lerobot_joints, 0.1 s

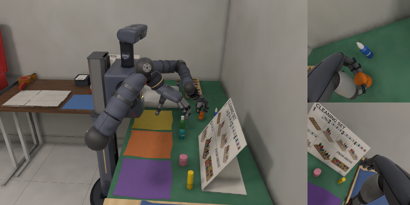R joints 113 100 -56 124 -76 106 -153, 299 -419 356, 0 0 -100, 100 0 0, 96, tips 15 -12 123, 21 106 124, 4 106 125, -13 107 122, -28 104 102. L joints 81 37 -95 119 46 -102 116, 492 148 53, 0 0 -100, -82 -57 0, 27, tips 15 -25 124, 23 -67 125, 6 -67 125, -9 -40 58, -21 -40 53. Torso joints 602. Base. Camera 299 -1293 842, -7 89 -45, 100 8 -1
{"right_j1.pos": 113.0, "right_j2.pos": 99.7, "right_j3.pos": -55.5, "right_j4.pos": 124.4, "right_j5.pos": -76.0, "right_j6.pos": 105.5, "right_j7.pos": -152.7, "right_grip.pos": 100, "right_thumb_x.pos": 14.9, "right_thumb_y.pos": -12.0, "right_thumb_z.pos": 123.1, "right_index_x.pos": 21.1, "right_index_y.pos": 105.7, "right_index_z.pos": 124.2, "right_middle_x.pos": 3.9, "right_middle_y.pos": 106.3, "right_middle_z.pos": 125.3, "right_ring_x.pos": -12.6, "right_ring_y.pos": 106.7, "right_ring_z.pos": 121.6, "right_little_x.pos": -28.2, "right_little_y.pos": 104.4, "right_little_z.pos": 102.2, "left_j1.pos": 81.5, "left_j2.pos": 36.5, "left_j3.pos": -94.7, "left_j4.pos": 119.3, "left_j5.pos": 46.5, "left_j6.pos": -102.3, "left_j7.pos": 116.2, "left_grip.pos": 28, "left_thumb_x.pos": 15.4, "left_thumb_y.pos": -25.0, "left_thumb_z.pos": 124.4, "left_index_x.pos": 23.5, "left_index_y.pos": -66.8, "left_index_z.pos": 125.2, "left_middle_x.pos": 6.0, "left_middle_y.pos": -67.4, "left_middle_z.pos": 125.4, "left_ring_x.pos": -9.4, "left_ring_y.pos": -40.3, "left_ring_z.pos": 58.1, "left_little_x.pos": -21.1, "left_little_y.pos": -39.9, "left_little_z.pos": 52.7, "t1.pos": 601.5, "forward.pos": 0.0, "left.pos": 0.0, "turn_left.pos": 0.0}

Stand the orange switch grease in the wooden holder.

{"right_j1.pos": 112.9, "right_j2.pos": 99.9, "right_j3.pos": -55.6, "right_j4.pos": 124.5, "right_j5.pos": -76.0, "right_j6.pos": 105.4, "right_j7.pos": -152.8, "right_grip.pos": 100, "right_thumb_x.pos": 14.9, "right_thumb_y.pos": -12.0, "right_thumb_z.pos": 123.1, "right_index_x.pos": 21.1, "right_index_y.pos": 105.6, "right_index_z.pos": 124.3, "right_middle_x.pos": 3.9, "right_middle_y.pos": 106.3, "right_middle_z.pos": 125.3, "right_ring_x.pos": -12.6, "right_ring_y.pos": 106.7, "right_ring_z.pos": 121.6, "right_little_x.pos": -28.2, "right_little_y.pos": 104.3, "right_little_z.pos": 102.2, "left_j1.pos": 84.8, "left_j2.pos": 36.8, "left_j3.pos": -93.0, "left_j4.pos": 120.3, "left_j5.pos": 50.4, "left_j6.pos": -104.1, "left_j7.pos": 115.3, "left_grip.pos": 13, "left_thumb_x.pos": 16.3, "left_thumb_y.pos": -36.2, "left_thumb_z.pos": 121.9, "left_index_x.pos": 22.7, "left_index_y.pos": -60.8, "left_index_z.pos": 123.5, "left_middle_x.pos": 5.8, "left_middle_y.pos": -61.5, "left_middle_z.pos": 123.5, "left_ring_x.pos": -9.9, "left_ring_y.pos": -41.2, "left_ring_z.pos": 56.9, "left_little_x.pos": -20.9, "left_little_y.pos": -40.5, "left_little_z.pos": 51.8, "t1.pos": 602.1, "forward.pos": 0.0, "left.pos": 0.0, "turn_left.pos": 0.0}
